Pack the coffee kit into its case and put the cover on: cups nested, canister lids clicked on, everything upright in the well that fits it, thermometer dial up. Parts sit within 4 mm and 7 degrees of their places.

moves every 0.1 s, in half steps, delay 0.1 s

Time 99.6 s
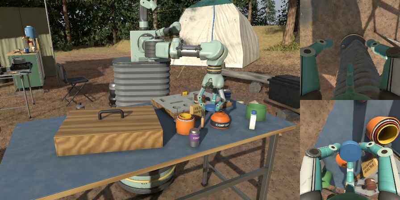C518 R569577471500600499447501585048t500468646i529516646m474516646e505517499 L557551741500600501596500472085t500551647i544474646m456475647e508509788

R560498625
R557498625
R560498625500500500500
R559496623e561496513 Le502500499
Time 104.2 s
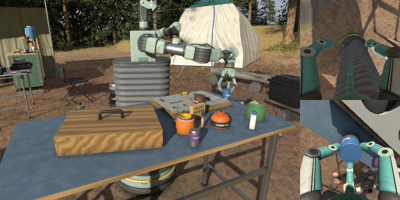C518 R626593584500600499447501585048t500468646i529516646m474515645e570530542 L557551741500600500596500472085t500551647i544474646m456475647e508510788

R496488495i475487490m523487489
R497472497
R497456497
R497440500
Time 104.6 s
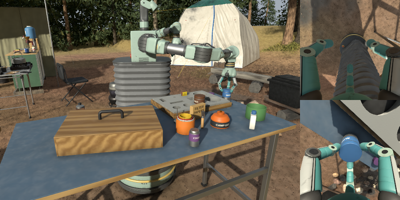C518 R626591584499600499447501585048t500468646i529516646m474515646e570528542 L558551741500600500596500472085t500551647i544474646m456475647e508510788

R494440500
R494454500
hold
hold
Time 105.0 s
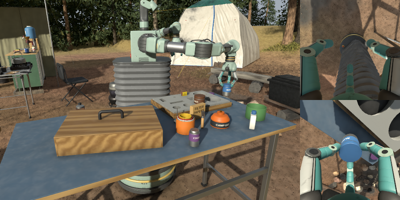C518 R625583584500600499447501585048t500468646i529516646m474515646e570523541 L557551741500600500596500472085t500551647i544474646m456475647e508510788

hold
hold
hold
R497464500
R495432497
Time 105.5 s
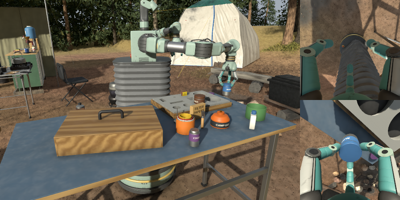C518 R626583584499600499447501585048t500468646i529516646m474515646e570522541 L557551741500600500596500472085t500551647i544474646m456475647e508510788

R482400489500498500500
R462394475498496501500
R431416457497492503500
R405446439498488504500
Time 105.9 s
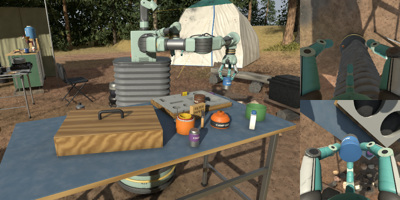C518 R623570583499600498446501584048t500468646i529516646m474515646e569515539 L557551741500600500596500472085t500551647i544474646m456475647e508510788

R386478426498484504500
R381492423498482504500i476485489
R380498422497482505500
R379498424497484505500
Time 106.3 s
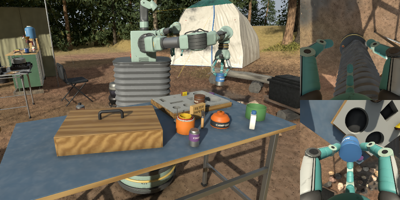C518 R604563570498600497438501578048t500468646i529516646m474515646e553511521 L557551741500600500596500473085t500551647i544474646m456475647e508510788

R379496424497484505500
R381496426497484505500
R381498426497482505500
R379498424497482505500
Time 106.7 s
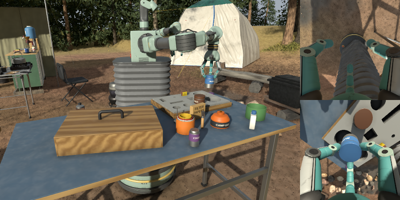C518 R584563557496600494431501572048t500468646i530516646m474515646e535511509 L557551741500600500596500472085t500551647i544474646m456475647e508510788

R379498424497484505500
R382504427497484505500
R396528434497486505500
R410556445498488504500
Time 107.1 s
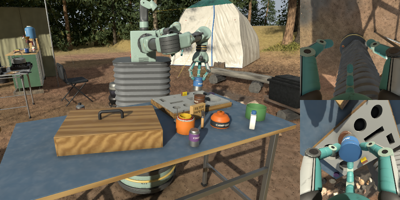C518 R564564544494600492424501565048t500468646i530516646m474515646e514514501 L557551741500600500596500472085t500551647i544474646m456475647e508510788

R442574463497492503500t500519494i475487489m523486489
R469574482498496501500
R490552495
hold
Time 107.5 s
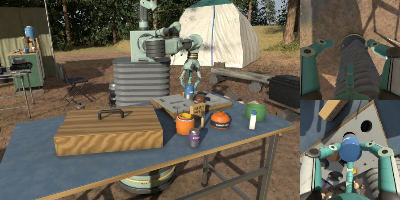C518 R555575538493599491421500561048t500468646i529516646m474515646e505517499 L557551741500600501596500473085t500551647i544474646m456475647e508510788

hold
hold
R496496501
R496498501
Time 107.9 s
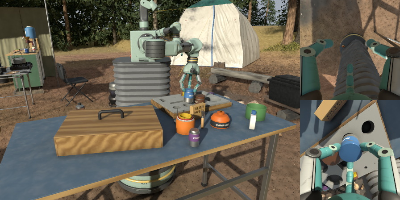C518 R555578538493599491421500561048t500468646i529516646m474515646e504517499 L557551741500600501596500472085t500551647i544474646m456475647e508510788

R497510503
R497522503500500497500
R497528503
R498526501
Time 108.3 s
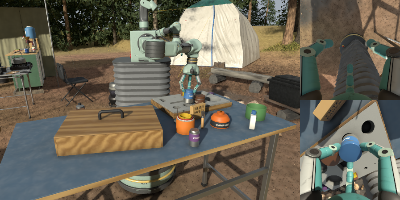C518 R554581538494599491421501561048t500468646i529516646m474515646e504518499 L557551741500600501596500472085t500551647i544474646m456475647e508510788

R500516503
R501506504
R502500506
R502498506
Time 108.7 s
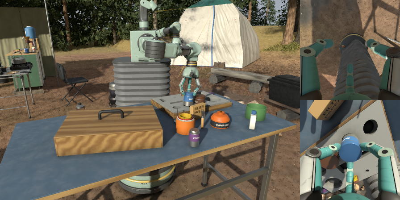C518 R555584539494599491421501561048t500468646i529516646m474515646e505518499 L557551741500600501596500472085t500551647i544474646m456475647e508510788

R498502501503500497500
R496506495506500495500
R492512491511500491500
R489514491512500490500
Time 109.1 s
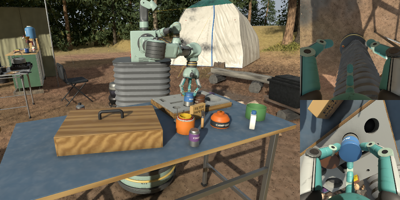C518 R555585539496600493421501561048t500468646i529516646m474515646e502518499 L557551741500600501596500472085t500551647i544474646m456475647e508510788

R489518491511500491500
R492520494
R495520497503500497500
R497518497
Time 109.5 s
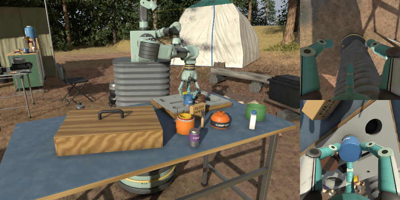C518 R554588538500600498421501561048t500468646i529516646m474515646e497519498 L557551741500600501596500473085t500551647i544474646m456475647e508510788

R497512500
hold
hold
hold
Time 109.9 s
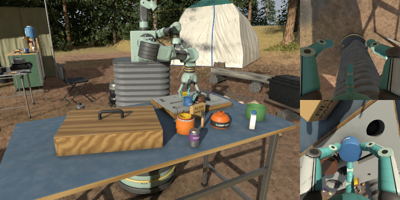C518 R554591538500600498421501561048t500468646i529516646m474515646e497519498 L557551741500600501596500472085t500551647i544474646m456475647e508510788

hold
hold
Rt500519493i476485489
R500496503
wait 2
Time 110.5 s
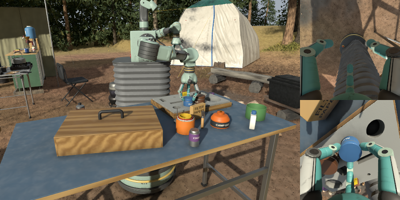C518 R554591538501600498421501561048t500468646i529516646m474515646e497519498 L557551741500600501596500472085t500551647i544474646m456475647e508510788

hold
Rt500515495i480488492m519489492
R497496500t500506499i492495498m507496498
R497492500t500499500i501500500m499500500
R497488500t500498500i502501500m498501500
R498470501t500497500i502502500m498501500
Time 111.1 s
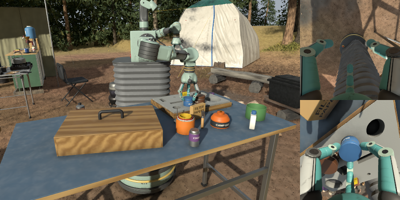C518 R554590538501600498421501561052t500466647i531517646m472516646e497519498 L557551741500600501596500472085t500551647i544474646m456475647e508510788

R498456501t500497500i503502500m497502500
R497460500t500495500i504503500m493504500
R497476500i503502500m494503500
hold
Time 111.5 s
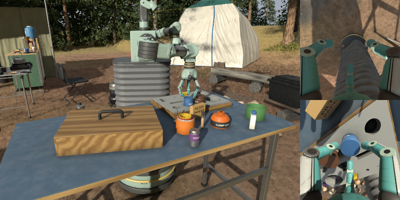C518 R554584538501600498421502561062t500461647i535519646m467519646e496518498 L557551741500600501596500472085t500551647i544474646m456475647e508510788

hold
Ri500501500
R500494497t500504500i496499500m503498500
R506476489t500505500i496498500m504498500
R515456474t500505500i496498500
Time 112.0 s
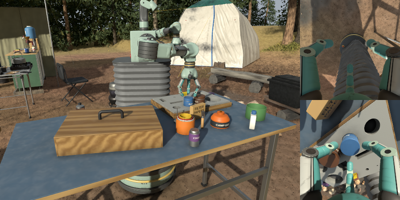C518 R554583537501600498421501561059t500463647i533519646m467519646e496518498 L557551741500600501596500472085t500551647i544474646m456475647e508510788

R531452447t500504500i496498500m504498500
R547462420t500503499i496498499m504498499
R560480398501500502500t500509498i489493497m511493497
R566490390t500502500i498499500m502499500
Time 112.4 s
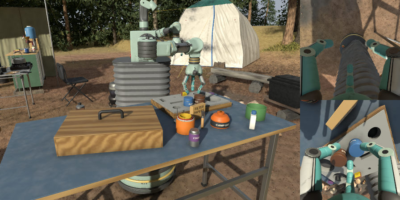C518 R561577526500600499421501561047t500468646i527516645m473516646e497518498 L557551741500600500596500472085t500551647i544474646m456475647e508510788

R566496387t500506499i493496499m507496499
R566498387t500496501i504503502m496503502
R566498387499500498500m496502501
R566500387
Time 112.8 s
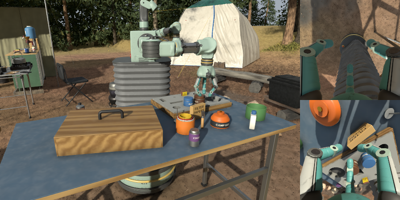C518 R573577507499600500421500561045t500469646i526515646m474515646e503517499 L557551741500600501596500472085t500551647i544474646m456475647e508510788

R565508391500500497500e567494511 Le502500499
R561520400
R545536424499500498500i501500500
R528546452
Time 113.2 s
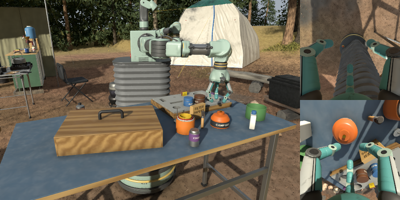C518 R584580490500600501421499561049t500467646i528517647m472516646e514517501 L557551741500600501596500472085t500551647i544474646m456475647e508510788

R510538478
hold
hold
hold
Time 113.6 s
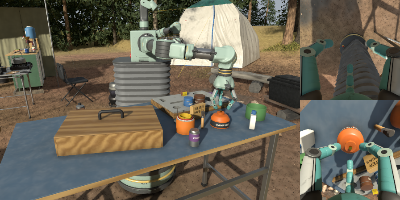C518 R585585487500600500421500561050t500467646i528517647m471516646e516518501 L557551741500600501596500472085t500551647i544474646m456475647e508510788

hold
R498514501
R497530503
R497540503
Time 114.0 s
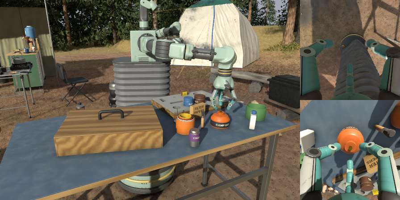C518 R585586487500600500421500561050t500467646i529517647m471516646e516518501 L557551741500600501596500472085t500551647i544474646m456475647e508510788

R497538503
R498524501
R497512503
hold
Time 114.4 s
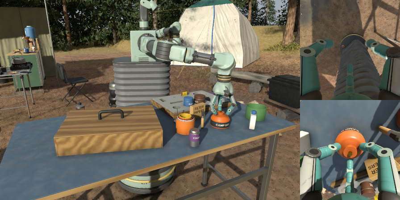C518 R585592487500600500421500561050t500467646i529517647m471516646e517520501 L557551741500600501596500472085t500551647i544474646m456475647e508510788

hold
hold
Rt500504500i496498500m503498500
Ri496497500m504498500
Rt500505500i496497500
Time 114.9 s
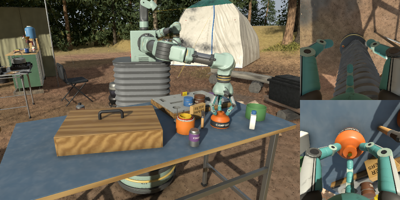C518 R585593487500600500421500561045t500470646i526515647m473515646e517520501 L557551741500600501596500472085t500551647i544474646m456475647e508510788

Rt500505500i496497500m504498500
Rt500504500i496498500m504498500
Rt500504500i495498500m504498500
Rt500504500i495498500m504498500
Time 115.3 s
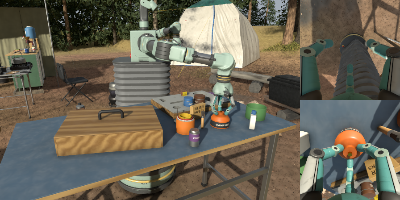C518 R585593487500600500421500561035t500475646i522512647m478513646e517520501 L557551741500600501596500472085t500551647i544474646m456475647e508510788

Rt500504500i495497500m504498500
Rt500499500i500499500m504498500
Rt500501500i498499499m501500500
Rt500510496i488493494m510494495
R498496501t500518492i479488488m519489489
R498492501m518489490
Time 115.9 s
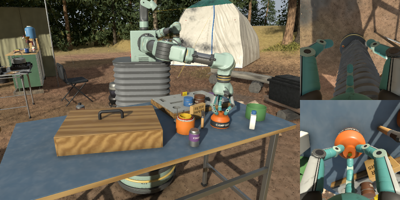C518 R585593487500600500421500561029t500478646i519511646m481511646e517520501 L557551741500600501596500472085t500551647i544474646m456475647e508510788

R498480501t500515493i481489490
R498466501
R498456501t500516493i480488489m519489490
R498454501t500515493i481488490m517490490
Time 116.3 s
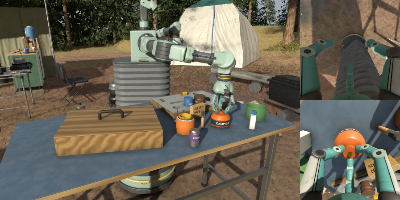C518 R585589487500600500421500561028t500478646i519512646m481511646e516519501 L557551741500600501596500472085t500551647i544474646m456475647e508510788

R498466501t500517492i479487488m520488489
Rt500519491i477485486m522487487
Rt500521490i474484484m524485485
hold
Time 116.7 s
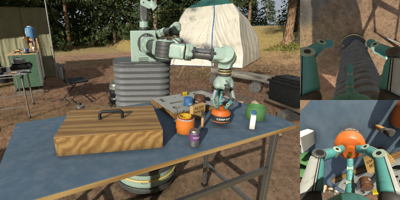C518 R585585487500600500421500561028t500478646i519511646m481511646e516518501 L557551741500600501596500472085t500551647i544474646m456475647e508510788

hold
R497462503
R497428503
R498390510
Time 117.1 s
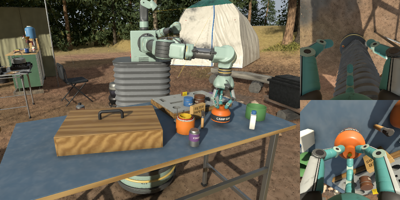C518 R585581487500600500421500561028t500478646i518511646m481511646e516517501 L557551741500600501596500472085t500551647i544474646m456475647e508510788

R497378524
R497394561
R496424596
R495458626
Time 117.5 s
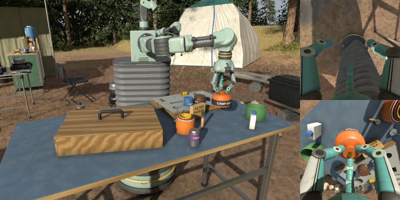C518 R585565492501600500421501562028t500478646i518511646m481511646e515514501 L557551741500600501596500472085t500551647i544474646m456475647e508510788

R494480637502500499500
R495492641i476484485m525486485
R495496644e522492507
R495498644503500500500
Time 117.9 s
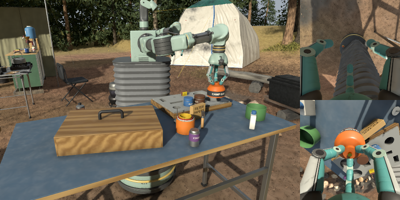C518 R584562518501600500421501561027t500478646i519511646m482511646e516513501 L557551741500600501596500472085t500551647i544474646m456475647e508510788

R495496644
R494496643504500499500
R494496643
R494496643
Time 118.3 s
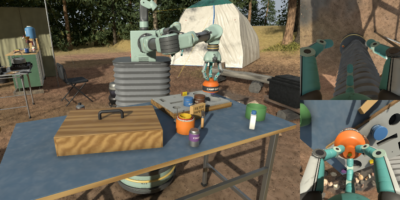C518 R584562542502600501421501561027t500478646i519511646m482511646e524512504 L557551741500600501596500472085t500551647i544474646m456475647e508510788

R494496643
R494498643503500497500
R495498641e594498551
R495498641e599500560
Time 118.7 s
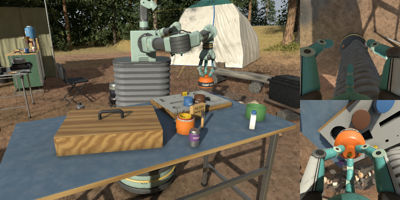C518 R583562567503600502421501561027t500478646i519511646m482511646e539512511 L557551741500600501596500472085t500551647i544474646m456475647e508510788

R494506637e601504568
R494534622503500500500e590520568
R496564596
R496582559
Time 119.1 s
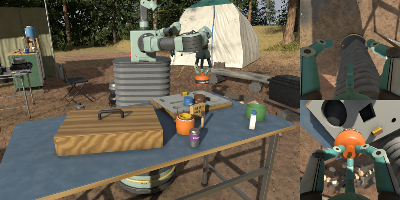C518 R583567588503600503421501561027t500478646i519511646m482511646e554514522 L557552741500600500596500472085t500551647i544474646m456475647e508510788

R497580527
R497554505502500499500t500521489m523485485
hold
hold
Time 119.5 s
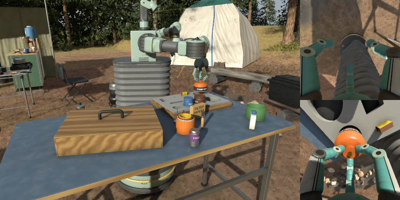C518 R582578592503600503421501561027t500478646i519511646m482511646e556521524 L557551741500600500596500472085t500551647i544474646m456475647e508510788

hold
hold
R500512500502500499500
R502524499
R499532498
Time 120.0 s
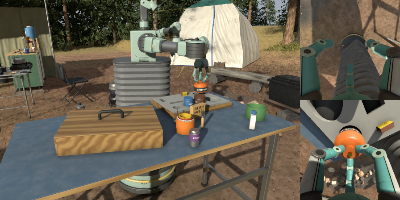C518 R583578592504600503421501561027t500478646i519511646m482511646e556521524 L557551741500600500596500472085t500551647i544474646m456475647e508510788

R497526497502498499500
R496516495
R495506494
R495500494
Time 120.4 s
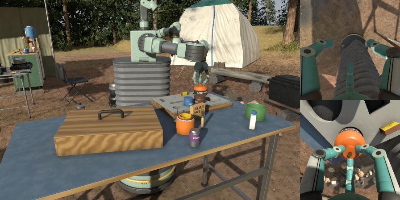C518 R583583592504600504421501561027t500478646i519511646m482511646e556525523 L557551741500600500596500472085t500551647i544474646m456475647e508510788

R493498495
R496504498497500503500
R500508503495500504500
R504514505492500507500
